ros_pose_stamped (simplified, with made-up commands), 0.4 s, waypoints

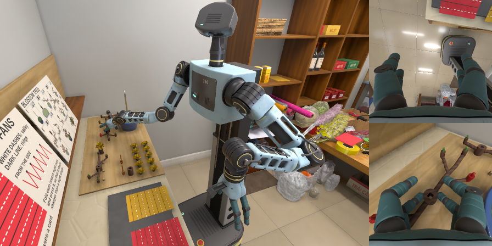R 503 -624 71, 45 -69 -56, -84 -54 0, 47, tips 19 -32 132, 19 32 131, -19 21 130, -19 -21 130. L 260 397 215, 0 0 -100, 0 -100 0, 112, tips 19 66 131, 19 -66 131, -19 -66 131, -19 66 131. Base. Camera 600 696 751, -43 -77 -47, -88 48 2
right_pose: {position: {x: 0.5029, y: -0.6244, z: 0.0714}, orientation: {x: 0.776, y: -0.424, z: 0.410, w: 0.224}}
right_gripper: {position: 0.0474}
right_thumb: {thumb_x: 0.0186, thumb_y: -0.0320, thumb_z: 0.1315}
right_index: {index_x: 0.0186, index_y: 0.0316, index_z: 0.1307}
right_middle: {middle_x: -0.0186, middle_y: 0.0205, middle_z: 0.1302}
right_ring: {ring_x: -0.0186, ring_y: -0.0210, ring_z: 0.1296}
left_pose: {position: {x: 0.2604, y: 0.3974, z: 0.2152}, orientation: {x: 1.000, y: 0.000, z: -0.001, w: 0.001}}
left_gripper: {position: 0.1117}
left_thumb: {thumb_x: 0.0186, thumb_y: 0.0661, thumb_z: 0.1310}
left_index: {index_x: 0.0186, index_y: -0.0661, index_z: 0.1310}
left_middle: {middle_x: -0.0186, middle_y: -0.0661, middle_z: 0.1310}
left_ring: {ring_x: -0.0186, ring_y: 0.0661, ring_z: 0.1310}
base: {forward: 0.0000, left: 0.0000, turn_left: 0.000}

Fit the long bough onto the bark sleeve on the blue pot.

right_pose: {position: {x: 0.4477, y: -0.5766, z: 0.2028}, orientation: {x: 0.851, y: -0.235, z: 0.452, w: 0.125}}
right_gripper: {position: 0.0476}
right_index: {index_x: 0.0186, index_y: 0.0318, index_z: 0.1307}
right_middle: {middle_x: -0.0186, middle_y: 0.0040, middle_z: 0.1242}
right_ring: {ring_x: -0.0186, ring_y: -0.0047, ring_z: 0.1237}
left_pose: {position: {x: 0.2599, y: 0.3974, z: 0.2153}, orientation: {x: 1.000, y: 0.000, z: -0.001, w: 0.001}}
base: {forward: 0.0000, left: 0.0002, turn_left: 0.000}
